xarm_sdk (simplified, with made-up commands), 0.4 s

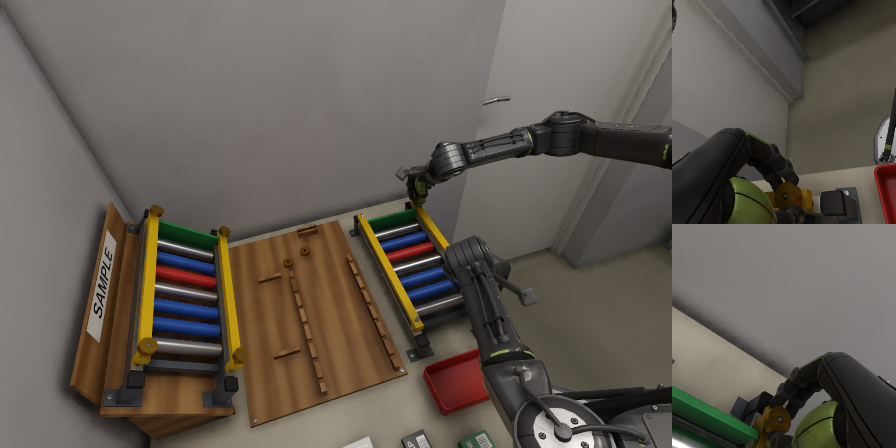R 575 -336 95, 0 0 -100, 51 -86 0, 17, tips 14 31 124, 23 64 125, 5 62 125, -10 41 57, -22 41 52. L 384 -60 93, 0 0 -100, 49 87 0, 18, tips 16 -30 124, 25 -62 125, 7 -64 125, -10 -41 57, -21 -41 52. Base. Camera 505 471 782, 26 -67 -70, -95 -31 -6
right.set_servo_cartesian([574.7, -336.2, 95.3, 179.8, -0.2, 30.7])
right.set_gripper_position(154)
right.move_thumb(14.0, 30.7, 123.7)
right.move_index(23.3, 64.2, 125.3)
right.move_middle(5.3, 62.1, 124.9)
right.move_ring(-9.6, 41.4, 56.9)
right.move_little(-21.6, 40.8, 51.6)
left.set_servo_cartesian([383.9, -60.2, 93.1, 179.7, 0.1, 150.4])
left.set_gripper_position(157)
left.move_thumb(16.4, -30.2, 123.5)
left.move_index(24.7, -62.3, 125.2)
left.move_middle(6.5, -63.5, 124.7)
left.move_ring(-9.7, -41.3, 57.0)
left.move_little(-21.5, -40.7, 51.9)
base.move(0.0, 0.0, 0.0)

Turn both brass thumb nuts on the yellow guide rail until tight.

right.set_servo_cartesian([576.0, -336.0, 96.6, 180.2, 0.2, 15.2])
right.set_gripper_position(23)
right.move_thumb(19.8, 59.3, 111.6)
right.move_index(21.1, 47.9, 119.2)
right.move_middle(5.9, 49.3, 118.9)
right.move_ring(-10.6, 42.3, 56.3)
right.move_little(-21.3, 40.8, 51.3)
left.set_servo_cartesian([384.4, -62.2, 94.8, 180.2, -0.2, 115.5])
left.set_gripper_position(24)
left.move_thumb(17.4, -60.3, 110.5)
left.move_index(21.7, -47.4, 119.2)
left.move_middle(5.5, -47.5, 117.7)
left.move_ring(-10.7, -42.5, 55.6)
left.move_little(-21.2, -40.9, 51.6)
base.move(0.1, 0.0, 0.0)
